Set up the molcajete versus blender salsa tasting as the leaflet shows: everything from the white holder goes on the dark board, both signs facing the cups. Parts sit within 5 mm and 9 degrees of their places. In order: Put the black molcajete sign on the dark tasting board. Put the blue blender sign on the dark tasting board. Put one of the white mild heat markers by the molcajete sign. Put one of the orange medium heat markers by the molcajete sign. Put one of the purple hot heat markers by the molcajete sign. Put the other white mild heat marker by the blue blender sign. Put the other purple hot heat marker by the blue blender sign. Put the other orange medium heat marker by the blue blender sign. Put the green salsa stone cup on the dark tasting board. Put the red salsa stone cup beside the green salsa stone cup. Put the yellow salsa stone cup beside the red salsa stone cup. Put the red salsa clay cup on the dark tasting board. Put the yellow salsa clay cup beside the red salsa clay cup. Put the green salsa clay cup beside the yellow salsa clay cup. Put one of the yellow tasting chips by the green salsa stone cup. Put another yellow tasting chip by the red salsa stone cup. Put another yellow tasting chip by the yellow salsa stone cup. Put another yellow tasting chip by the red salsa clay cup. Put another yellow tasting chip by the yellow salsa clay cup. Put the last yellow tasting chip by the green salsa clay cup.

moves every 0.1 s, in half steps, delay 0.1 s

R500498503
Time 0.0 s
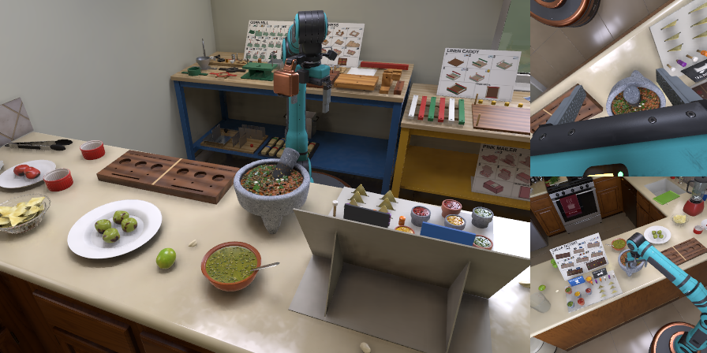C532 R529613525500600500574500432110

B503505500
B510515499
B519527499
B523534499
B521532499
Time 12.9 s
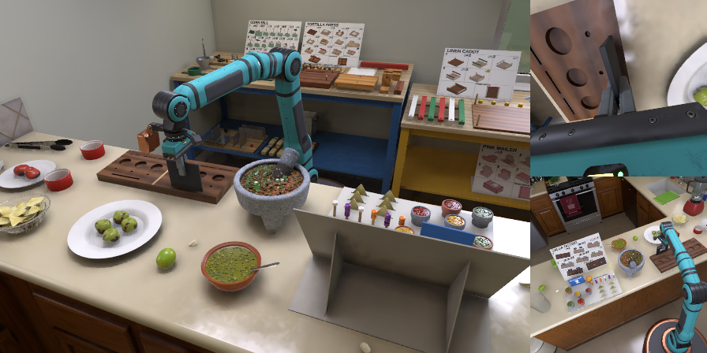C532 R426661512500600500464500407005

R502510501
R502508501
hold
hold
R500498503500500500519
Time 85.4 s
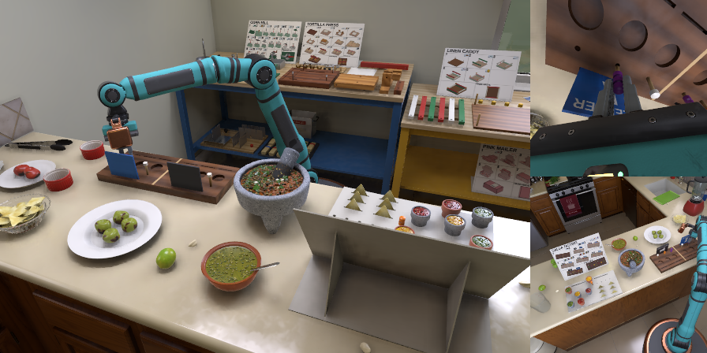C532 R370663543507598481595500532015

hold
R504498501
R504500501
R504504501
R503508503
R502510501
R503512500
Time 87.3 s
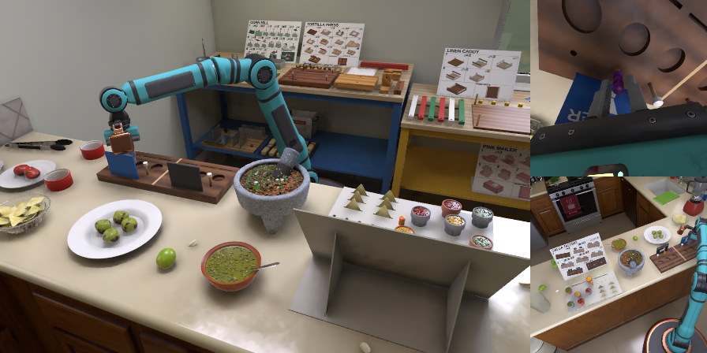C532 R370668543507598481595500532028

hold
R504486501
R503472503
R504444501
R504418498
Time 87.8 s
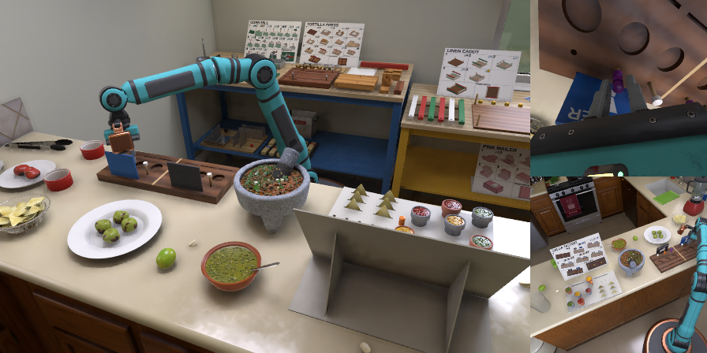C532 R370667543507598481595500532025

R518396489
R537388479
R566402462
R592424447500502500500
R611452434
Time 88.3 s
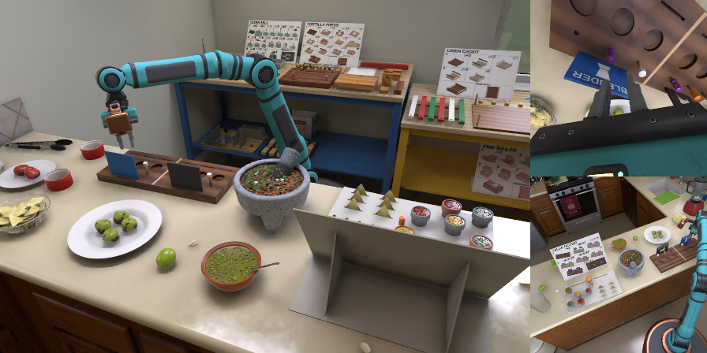C532 R374648541506598481595500532025

R620468429500504500500
R625480427
R626486429
R628490430498502499500
R629492431498504499500
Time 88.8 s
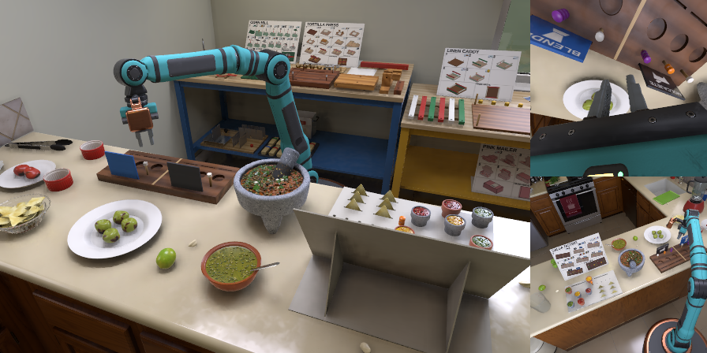C532 R398641527506598482595500530025

R629494431
R628496433
R629496434500502500500
R630498437500504500500
R631498438
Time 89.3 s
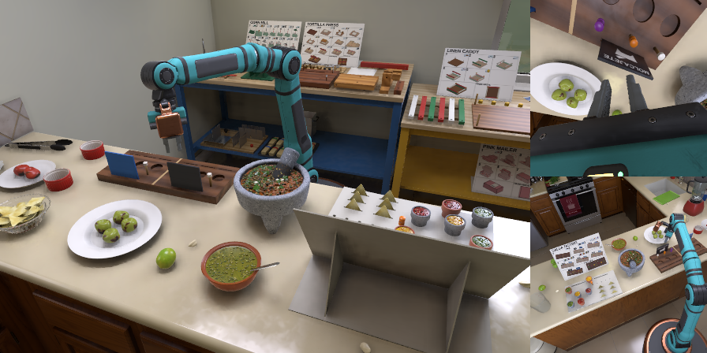C532 R424641512505598481596500529025

R631498438498504499500
R633498439
R633500439498502499500
R631498441498502499500
R633498442498504499500
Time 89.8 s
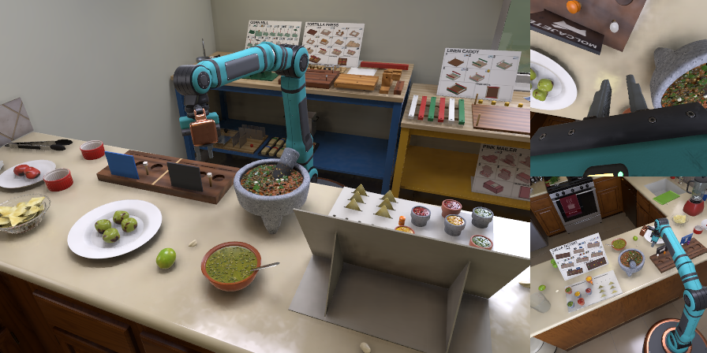C532 R451641499505598482597500526025

R632500444
R633500445498504499500
R635500446
R633498448
R635498449498502499500
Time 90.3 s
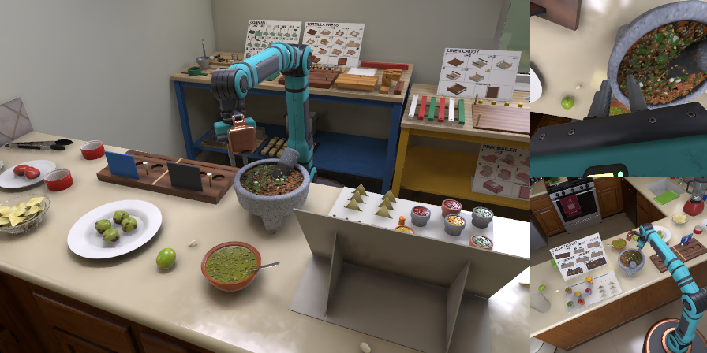C532 R478641487504598481597500524025

R635498449498504499500
R636500451
R635500452498504499500
R634500454
R635500455498504499500
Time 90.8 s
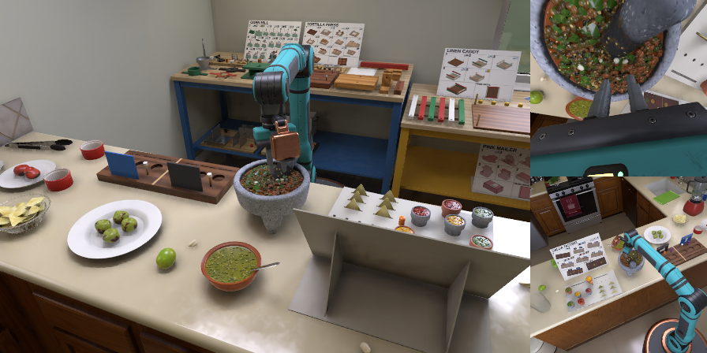C532 R505641477504598481598500521025

R637502456
R638504457
R637508459500502500500
R636510461
R637512462500504497500
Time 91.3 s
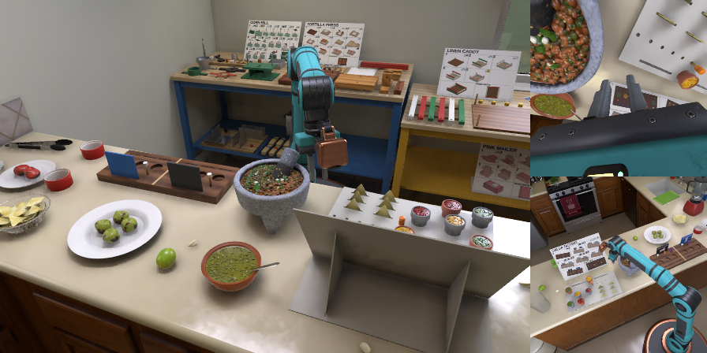C532 R533643467503598481598501519025

R637516462
R636520463498504499500
R635526465
R635534468500502500500
R631540469
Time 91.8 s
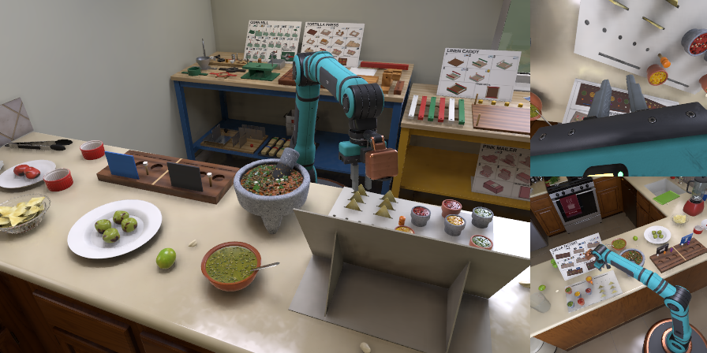C532 R561647459503598480599501517025

R621556472498502499500
R606572477498502499500
R575584485
R545588493
R520576498
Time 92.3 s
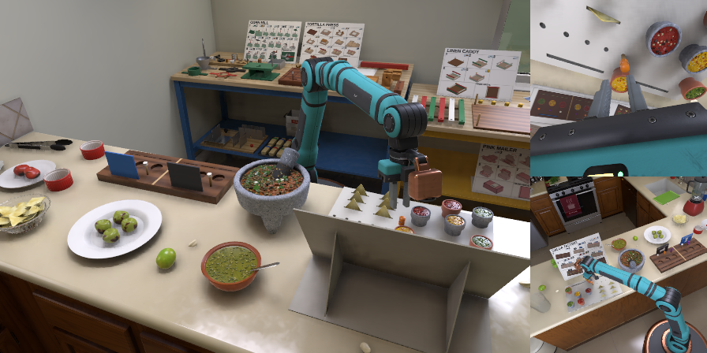C532 R585659453502598480599501516025

R506558502
R500534503
R500516503
hold
hold
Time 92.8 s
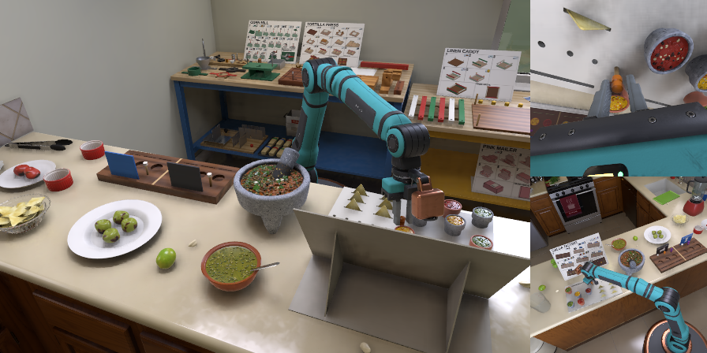C532 R587671452503598480599500516025

hold
hold
hold
R497496503
R496496505
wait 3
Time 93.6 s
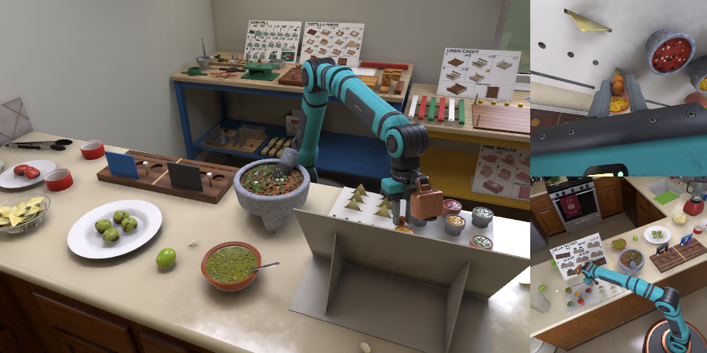C532 R587671452503598480599500516025

R499498504500500500475
hold
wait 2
R500496503
R500486503
R499472502
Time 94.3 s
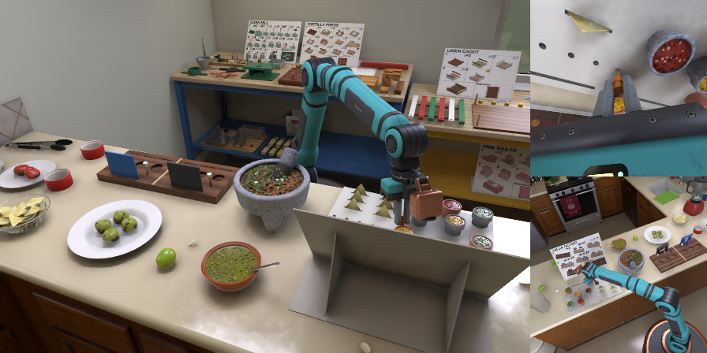C532 R587671453503598480599500516014

R493446505
R481420510
R458404522
R429398534
R404406542
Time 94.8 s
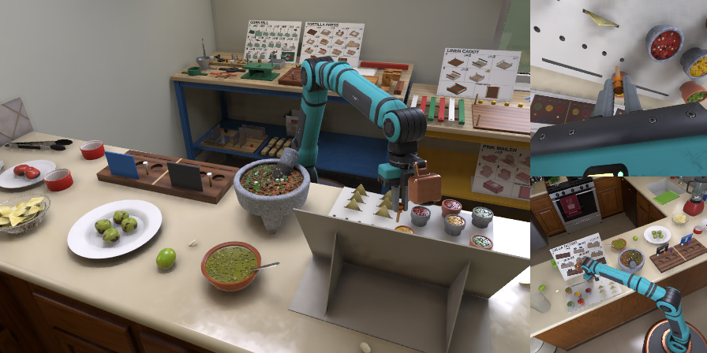C532 R583659454503598480599500516014

R388414549
R381424554
R377430555
R374438556
R371444556
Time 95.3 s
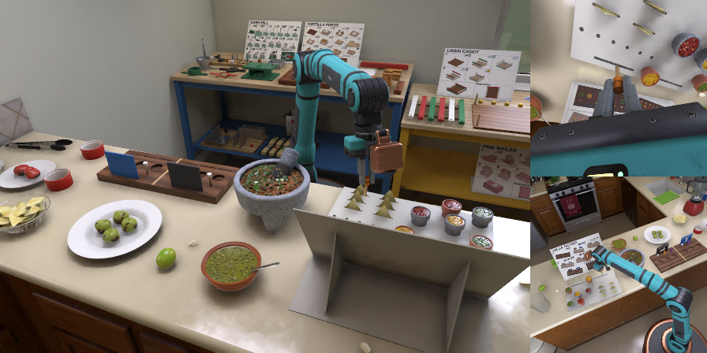C532 R560642464503598480599500516014

R370450557
R367454558
R366460559
R364464561
R364472561
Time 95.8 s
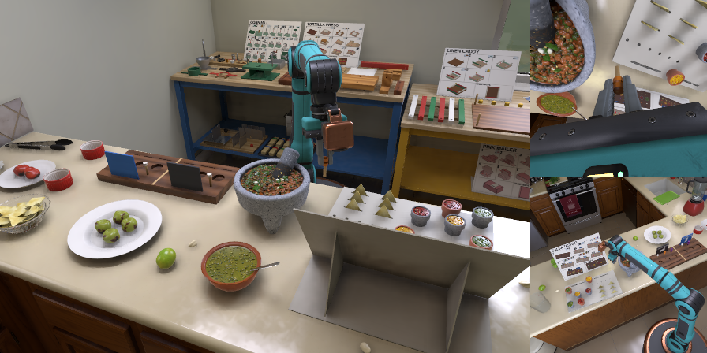C532 R533633475504598480599500516014

R362478561
R362486561
R362490561
R362496561
R362502561
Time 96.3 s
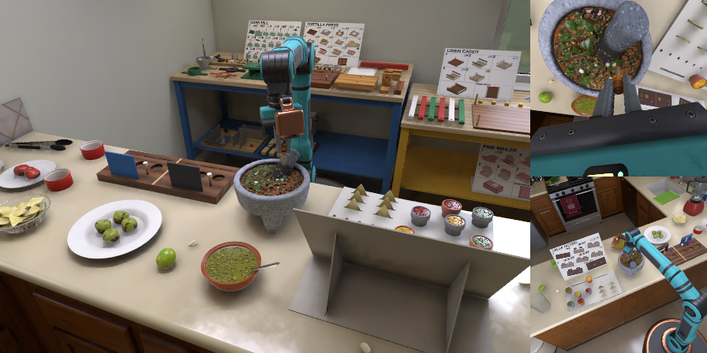C532 R505630487504598480599500516014

R362506561
R362508561
R360510560
R360510560
R360512560
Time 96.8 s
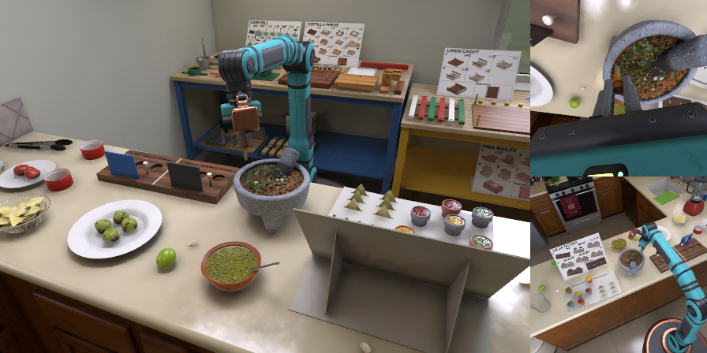C532 R476632498504598480599500516014

R362510561
R363510559
R363510559
R360510560
R360510560
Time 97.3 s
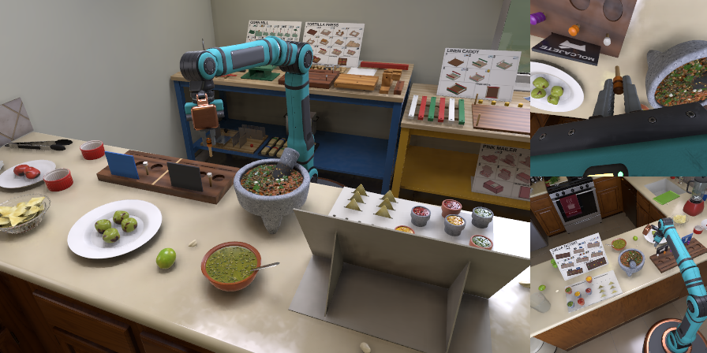C532 R448634510504598480599500516014

R360510560
R361512558
R361512558
R363512559
R361512558
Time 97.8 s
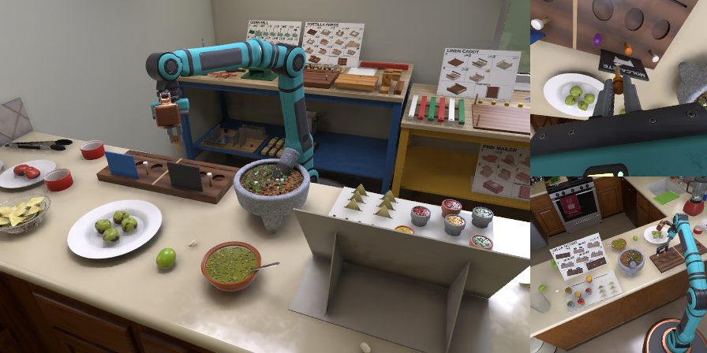C532 R420637522504598480599500516014

R363512559
R361514558
R363514559
R363514559
R363516559
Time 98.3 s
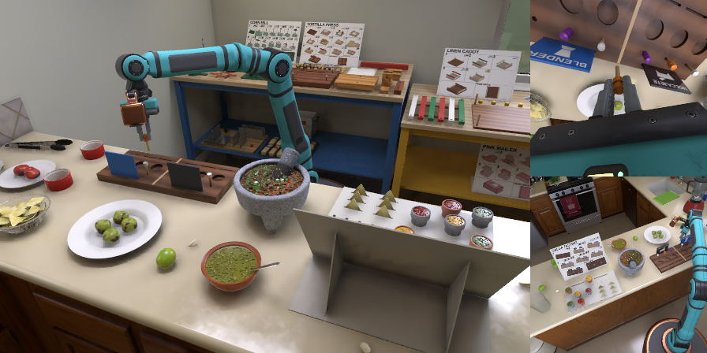C532 R391639534504598480599500516014

R364520558
R366524556
R372540554
R384560551
R408580540
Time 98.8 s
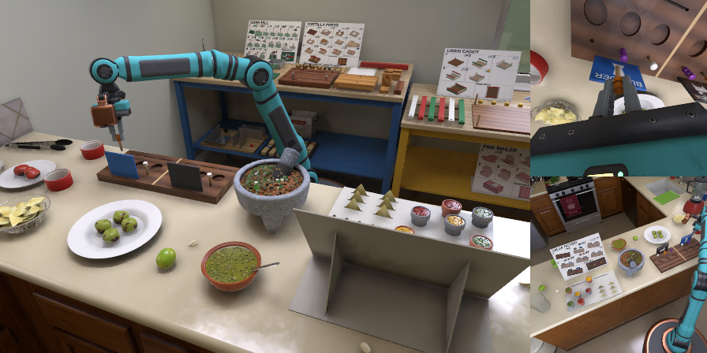C532 R363645545504598480599500516014

R440590528
R470582514
R489566507
R499540502
R502520501
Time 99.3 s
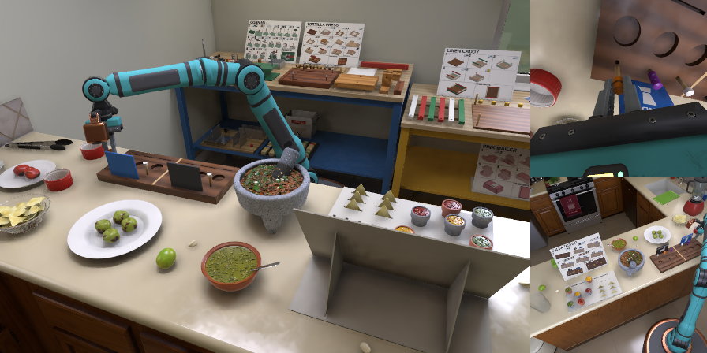C532 R353662550503598480599500516014

hold
hold
R503496500
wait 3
R504496498
R507496498
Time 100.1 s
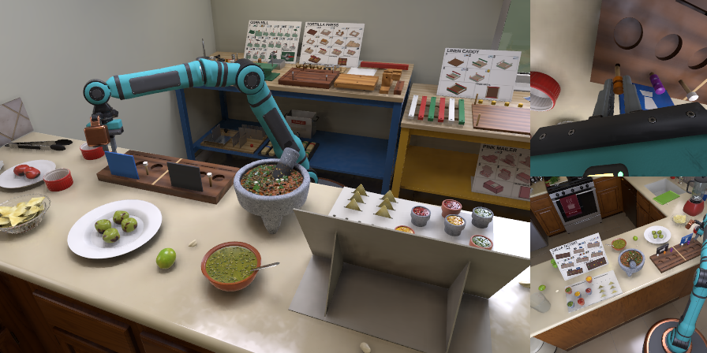C532 R353663550503598480599500516014

hold
hold
R503498500
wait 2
R503500500
R503504500
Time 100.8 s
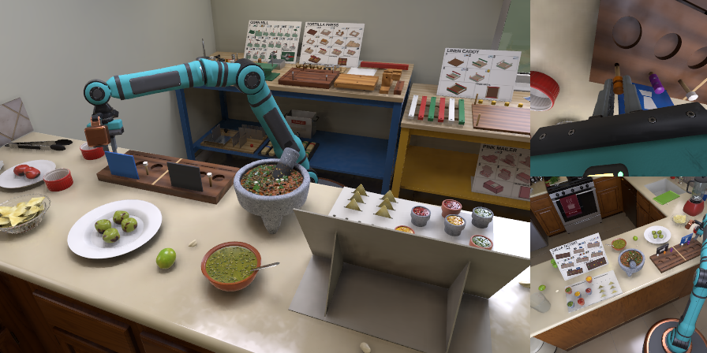C532 R353663550503598480599500516014

R502508501
R502510501
R502510501
R503510500
R503512500
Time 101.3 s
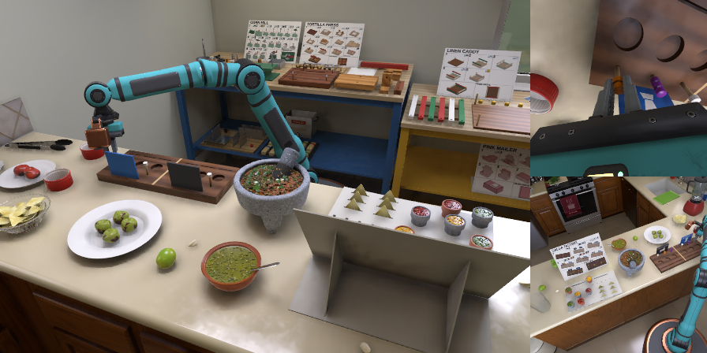C532 R353666550503598480599500516014

R503512500
R503510500
hold
hold
hold
R503498500500500500540
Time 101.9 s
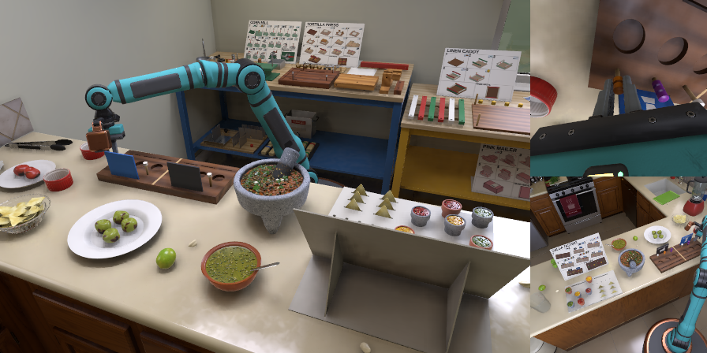C532 R353668550503598480599500516014

R503498500500500500540
R503498500500500500540
R504496501500500500528
hold
hold
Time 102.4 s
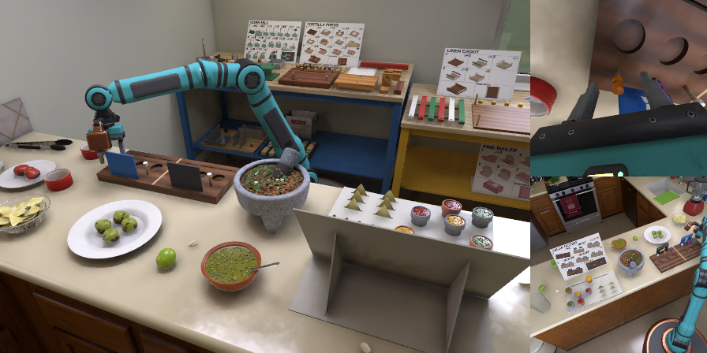C532 R353668550503598480599500516065

R503490500
R503478500
R506452500
R510422498
R528400492
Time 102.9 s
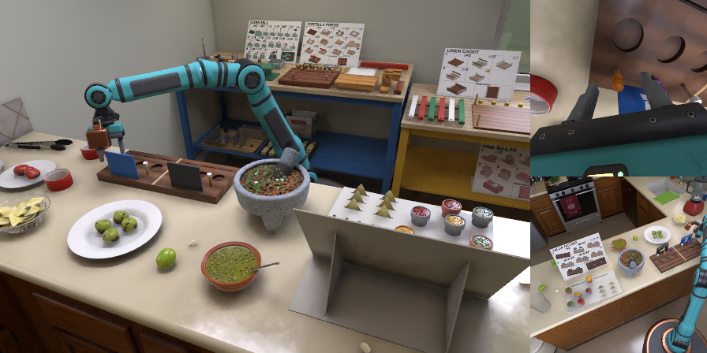C532 R353665550503598480599500516066

R557392483
R589400473
R615416466
R630436461
R638456457498500499500
